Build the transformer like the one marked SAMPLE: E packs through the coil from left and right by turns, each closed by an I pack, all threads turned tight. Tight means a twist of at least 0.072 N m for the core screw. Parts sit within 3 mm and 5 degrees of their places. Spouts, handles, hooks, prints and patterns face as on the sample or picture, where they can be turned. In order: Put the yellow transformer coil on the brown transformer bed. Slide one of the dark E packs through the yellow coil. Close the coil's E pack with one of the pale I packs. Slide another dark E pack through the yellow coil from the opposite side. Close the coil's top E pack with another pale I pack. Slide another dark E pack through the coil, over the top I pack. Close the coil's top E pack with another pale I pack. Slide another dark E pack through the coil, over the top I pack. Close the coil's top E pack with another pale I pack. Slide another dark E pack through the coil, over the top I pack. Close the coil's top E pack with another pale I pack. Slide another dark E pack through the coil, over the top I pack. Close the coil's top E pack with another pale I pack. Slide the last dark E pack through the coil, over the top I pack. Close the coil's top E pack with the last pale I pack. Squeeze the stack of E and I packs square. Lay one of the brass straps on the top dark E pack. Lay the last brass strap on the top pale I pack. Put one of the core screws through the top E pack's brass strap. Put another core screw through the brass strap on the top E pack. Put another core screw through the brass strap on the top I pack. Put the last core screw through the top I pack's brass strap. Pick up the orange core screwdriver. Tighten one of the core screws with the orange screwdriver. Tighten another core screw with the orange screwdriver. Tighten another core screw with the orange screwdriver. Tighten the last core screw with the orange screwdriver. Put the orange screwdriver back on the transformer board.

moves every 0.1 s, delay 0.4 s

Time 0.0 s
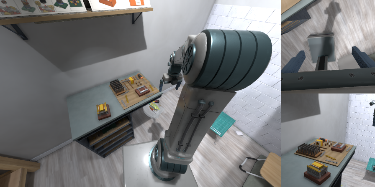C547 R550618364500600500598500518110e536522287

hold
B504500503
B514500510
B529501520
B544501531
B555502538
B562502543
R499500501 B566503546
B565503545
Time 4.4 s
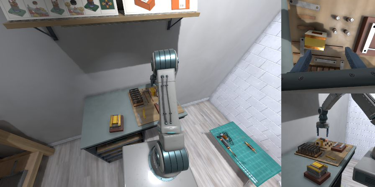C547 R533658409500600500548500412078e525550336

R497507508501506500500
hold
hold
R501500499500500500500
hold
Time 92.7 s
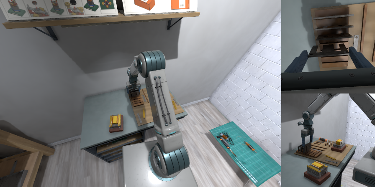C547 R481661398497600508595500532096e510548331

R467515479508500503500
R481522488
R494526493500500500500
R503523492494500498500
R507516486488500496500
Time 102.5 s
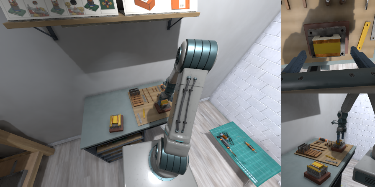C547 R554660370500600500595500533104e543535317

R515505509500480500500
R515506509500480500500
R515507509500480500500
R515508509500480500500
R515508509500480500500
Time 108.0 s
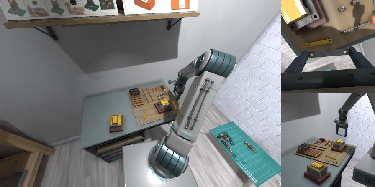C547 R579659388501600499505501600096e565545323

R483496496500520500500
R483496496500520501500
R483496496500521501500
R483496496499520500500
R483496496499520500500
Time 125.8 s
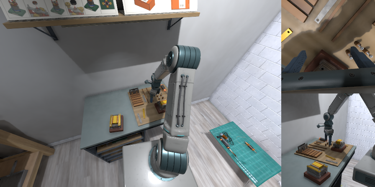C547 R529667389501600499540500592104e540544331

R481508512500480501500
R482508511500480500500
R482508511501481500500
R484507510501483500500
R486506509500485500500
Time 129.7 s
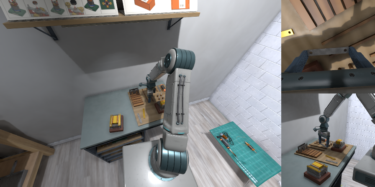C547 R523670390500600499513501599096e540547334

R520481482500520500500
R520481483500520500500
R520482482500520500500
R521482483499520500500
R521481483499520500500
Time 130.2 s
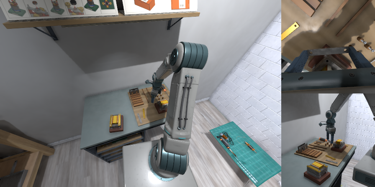C547 R533661382500600499547501588096e541538323

R521481483500520500500
R520482483500520500500
R520484482500520500500
R520489483499520500500
R518507485499518500500
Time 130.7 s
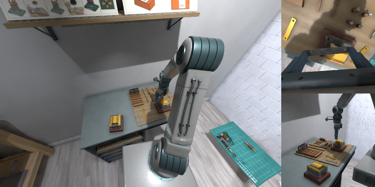C547 R545650372499600500577501564096e542530309

R515525488500514500500
R509540493500508500500
R504543497
R500536500
R499525500
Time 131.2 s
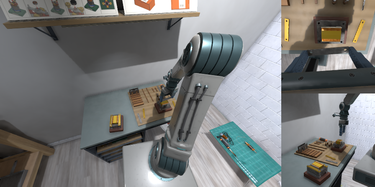C547 R554648364499600500594501535096e543528305

R499512500
hold
hold
R500500500
hold
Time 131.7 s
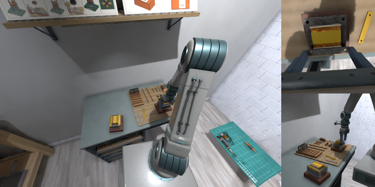C547 R556664363499600500595501531096e546533314

R500502500
R500507501
R500509502
R499508502
R499504502501500500500
hold
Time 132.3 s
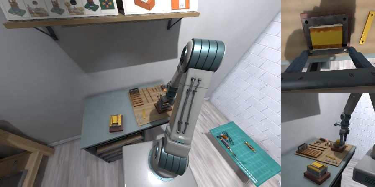C547 R556666363499600500595501531096e546534316

R500501500500500500497
hold
hold
hold
hold
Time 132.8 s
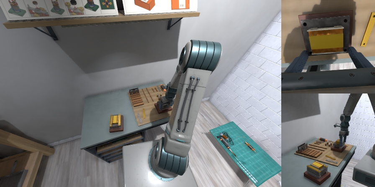C547 R555668364499600501595500531096e547536318

R500500500500500500508
hold
hold
hold
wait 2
R500490500500500500504
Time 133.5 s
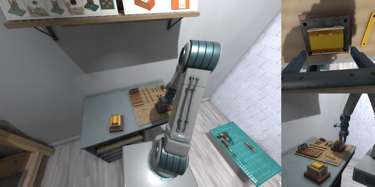C547 R555668364500600500595500531104e546536318

R499480501
R490473508
R478475516
R465485526
R458496530
R455503533
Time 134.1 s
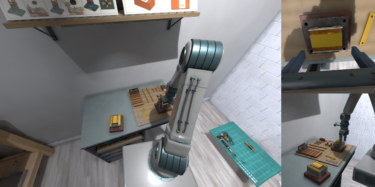C547 R555665364500600500595500531108e545534315

R455505533
R455505533
R455505532
R455505533
R455505533500499500500
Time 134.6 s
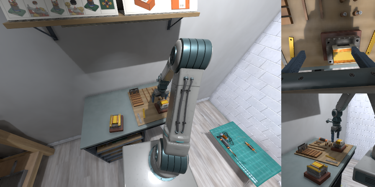C547 R536659377500600500595500531108e535536320

R455505533
R455505533
R456505532
R457505532
R461504529
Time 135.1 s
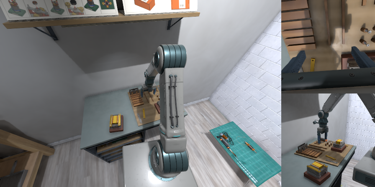C547 R516661392500600500595500531108e526543329

R466504525500500501500
R473503520
R480502515
R489501508500500500500
hold
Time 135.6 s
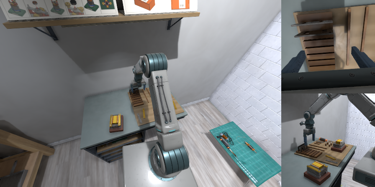C547 R494663408501600500595500532108e515555339

hold
hold
R500500500
R500503500
R499508501
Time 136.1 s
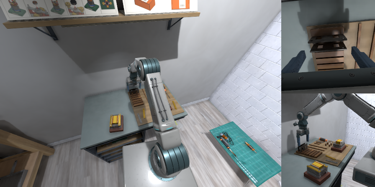C547 R485664415500600499595500532108e511562343

R500513501
R500514500501500500500
R500510500
hold
hold
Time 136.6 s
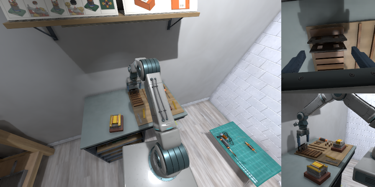C547 R485665415500600499595500532108e510563344

hold
hold
R500500500500500500486
hold
hold
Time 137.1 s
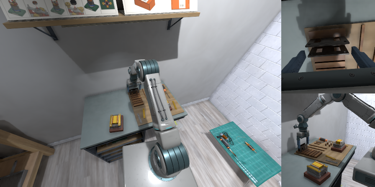C547 R485670415500600500595500532108e510565345

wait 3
R500495500500500500497
R500489500
R500480500
R499477498
R491481490503500501500
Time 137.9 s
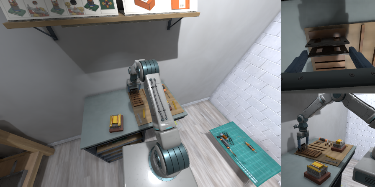C547 R485670415500600500595500532096e510565345

R481489479505500502500
R471497467508500503500
R466502460510500503500
R463505456511499503500
R462505456511499503500
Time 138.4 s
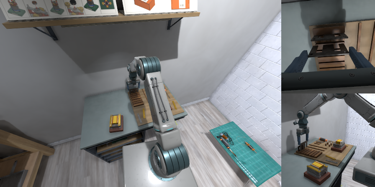C547 R483661412499600503595500532096e510560341

R464508459510500504500
R469511464509500504500
R480519475506500502500
R490526486
R500525490495500498500
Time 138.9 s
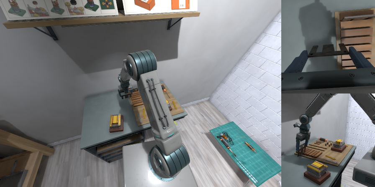C547 R466663392493598521595500532096e502547327

R505519488489500497500
R507516483485500496500
R506520482483500495500
R504521485485500495500
R503520489489500497500
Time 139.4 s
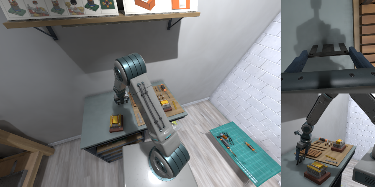C547 R459673382492597524595500532096e492548321

R502519493494500499500
R501517497
R500510499
hold
hold
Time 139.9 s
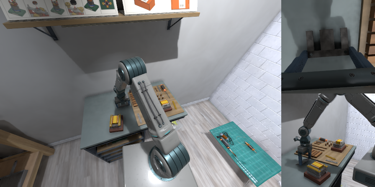C547 R461683375500600501595500532096e493555330

R500500500500500500510
R500500500500500500505
R500500501
R499500505
R497500510
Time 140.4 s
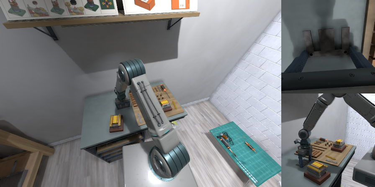C547 R461686374500600500595500532101e492558332

R496500512
R496500511
R498500507
hold
hold
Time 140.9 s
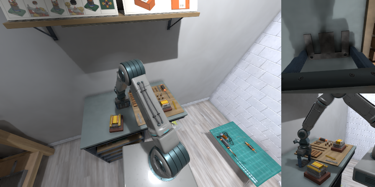C547 R461686377500600500595500532101e492559333

hold
R500500500500500500493
hold
hold
hold
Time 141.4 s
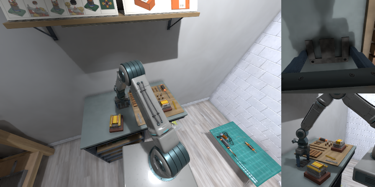C547 R460686379500600500595500532101e492560334

hold
R500490500
R500478500
R502461500
R506452498
R520453496
R535463492
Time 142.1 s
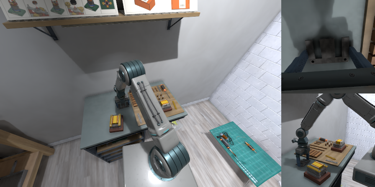C547 R460682379500600500595500532096e493558332

R548477489
R554487487
R556494486
R557495486
R557495487
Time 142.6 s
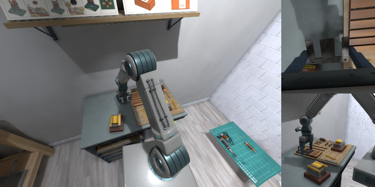C547 R469664377500600500595500532096e501546325

R557494487
R556494487
R556494486500501499500
R557494486
R557494486
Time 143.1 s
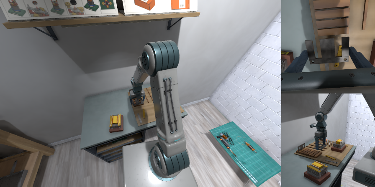C547 R498661370500600500595500532096e516536318

R557495487
R556495486
R556495486
R556496486
R552503488
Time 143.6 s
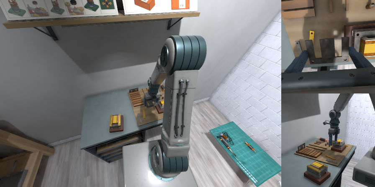C547 R526658363500600500595500531096e530530311

R544512490
R526521494499501500500
R510524499
R500519504
R498510506
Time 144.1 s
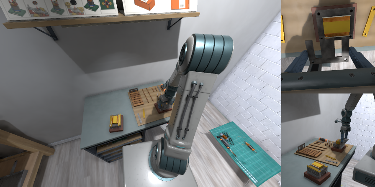C547 R553658357500600500595500531096e541528306

R498503505
hold
hold
hold
R499500505501500500500
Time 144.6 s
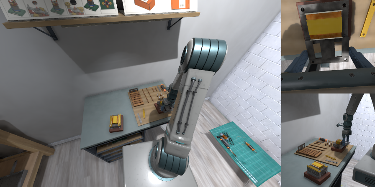C547 R557666358500600499595500530096e545533314

R497500512
R494501518
R493501520
R494501519
R495500517
R497501512
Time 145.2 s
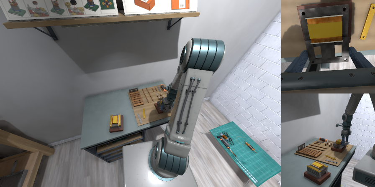C547 R557667360500600500595500530096e545534315

R498502508
hold
R499500501500500500497
hold
hold
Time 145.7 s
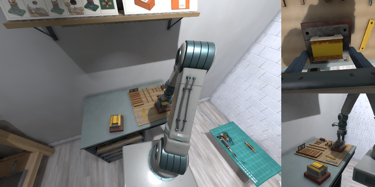C547 R554667368500600500595500530096e544537320

hold
hold
hold
R500500500500500500508
hold
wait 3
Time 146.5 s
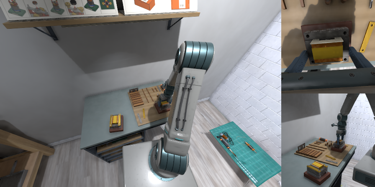C547 R553667369500600500595500530104e544537321

R500490500
R499480499500501500500
R493475496500506500500
R485478493500512500500
R479488491500517500500
R476497489500519500500
R475504489500520500500
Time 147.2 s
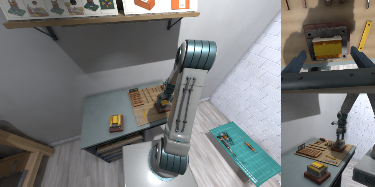C547 R552661369500600500596500527104e542534316

R475506489499520500500
R475508489499520500500
R475508489500520501500
R476507488500520501500
R476506488500520500500
